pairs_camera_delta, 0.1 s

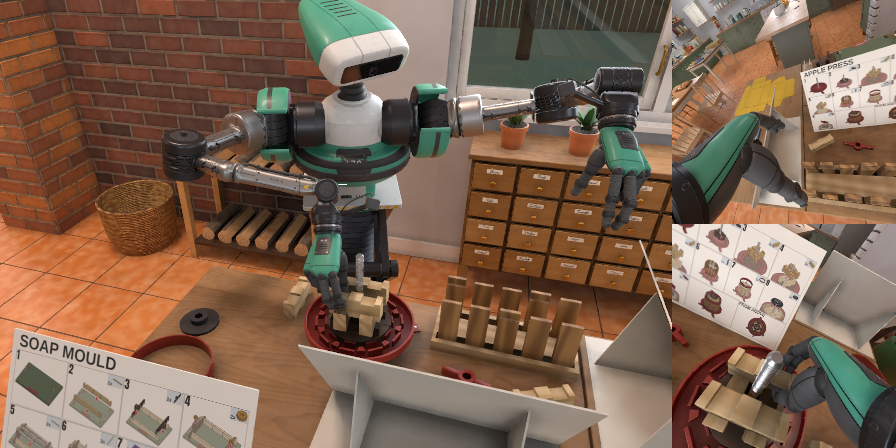R 12 154 1042, 26 87 43, -31 49 -81, 23, tips 14 27 124, 23 64 125, 6 65 125, -10 43 56, -22 42 51. L 455 -33 881, -20 86 48, -10 -50 86, 96, tips 15 12 123, 24 -105 124, 6 -106 125, -10 -40 66, -21 -39 60. Base. Camera 1598, -2 -86 -51

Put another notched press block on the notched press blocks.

R: position x=+0 y=+1 z=+0 grip=-15 thumb thumb_x=+2 thumb_y=+18 thumb_z=-5 index index_x=-1 index_y=-10 index_z=-3 middle middle_x=+0 middle_y=-7 middle_z=-3 ring ring_x=+0 ring_y=+0 ring_z=+0 little little_x=+0 little_y=+0 little_z=+0 | L: position x=-1 y=+4 z=+1 thumb thumb_x=+0 thumb_y=-2 thumb_z=+1 index index_x=+0 index_y=+3 index_z=+0 middle middle_x=+0 middle_y=+2 middle_z=+0 ring ring_x=+0 ring_y=+0 ring_z=+1 little little_x=+0 little_y=+0 little_z=+0 | base forward=+0 left=+0 turn_left=+0.0
